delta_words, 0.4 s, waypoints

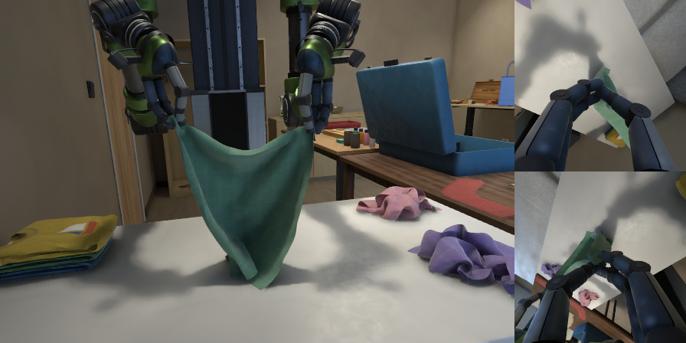R -152 42 607, 25 96 -14, -75 29 59, 0, tips 0 -5 143, 12 4 146, -12 -2 144. L 96 63 599, -11 97 -21, -58 -23 -78, 0, tips 0 4 145, 12 -4 146, -12 -6 147. Base. Camera 1149, -1 24 97, 100 4 0

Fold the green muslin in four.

R left 21 up 37 near 59 tipnear 4 cw 5 tipright 2t500519488i500482490m500487492 L right 1 up 48 near 23 tipnear 2 ccw 4 tipleft 4t500475485i500519490m500519490 B500500500
